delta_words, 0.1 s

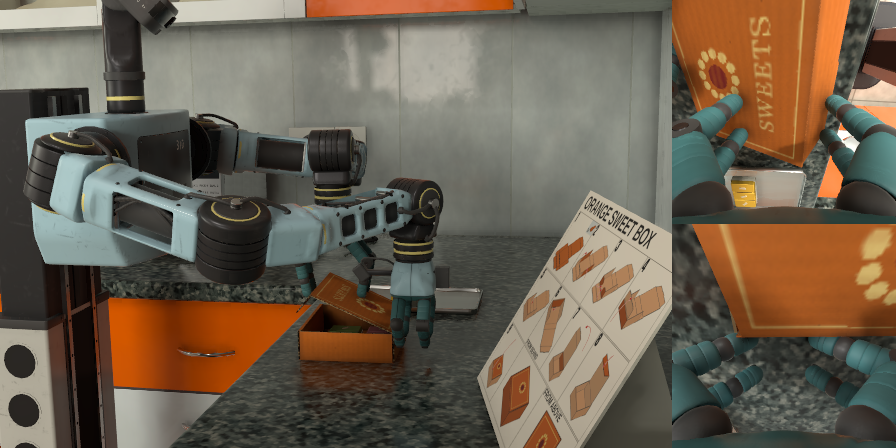R 109 404 1296, 0 100 0, 19 0 98, 37, tips 19 -27 111, 19 26 111, -19 27 111, -19 -27 111. L -8 336 1407, 1 100 0, -98 1 18, 72, tips 19 44 131, 19 -45 131, -19 -45 131, -19 45 131. Base. Camera 1283, 0 16 99, 100 2 0

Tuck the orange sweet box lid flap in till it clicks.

R right 0 open 1t500500500i500501501m500501500r500499500 L right 12 down 12 near 2 tipright 2 close 1t500500500i500500500m500500500r500500500
